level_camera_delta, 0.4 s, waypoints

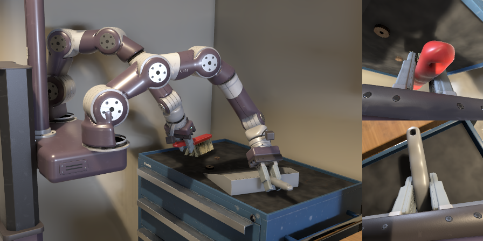R 287 444 1177, 22 78 -59, -93 -1 -36, 26. L 29 404 1453, 28 83 49, -87 0 49, 26. Camera 1435, 0 21 98, 100 -2 0

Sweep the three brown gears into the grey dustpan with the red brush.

R500500499500500500474 L460500582501528501474
